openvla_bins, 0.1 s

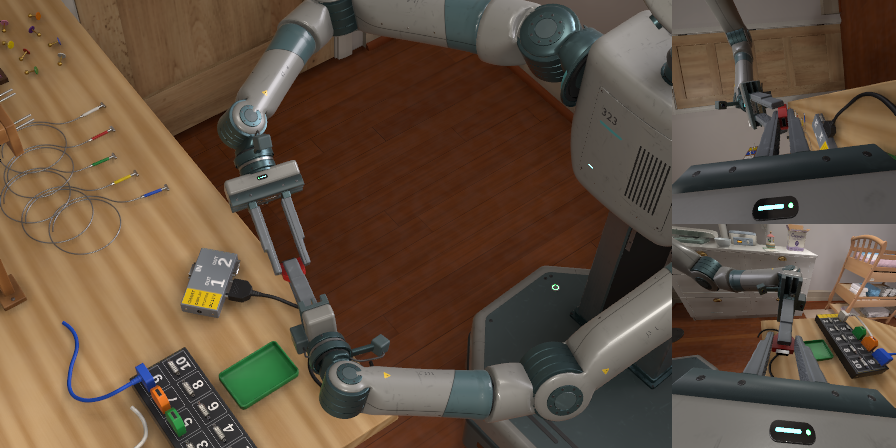R -77 66 1793, 34 92 -18, -94 31 -17, 39. L -73 81 1797, -34 -67 66, 9 67 73, 14. Camera 1614, -1 -61 -79

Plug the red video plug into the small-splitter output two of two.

128 128 128 128 127 128 103 128 128 128 128 128 128 0
